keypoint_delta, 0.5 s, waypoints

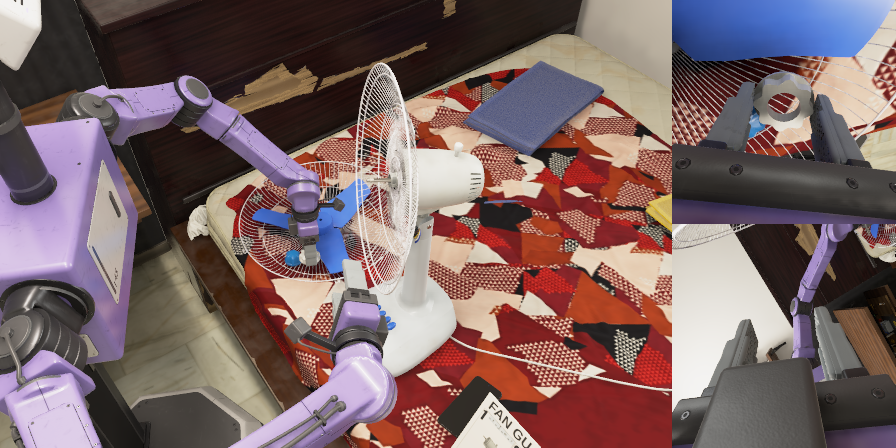R -32 798 609, -10 21 97, -30 93 -23, 56. L -148 1300 1098, -1 99 -16, 17 -16 -97, 53. Base. Camera 1361, -4 73 68, 100 6 0

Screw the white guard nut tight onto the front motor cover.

R500500500 L498339407632474554609473539 B500500500
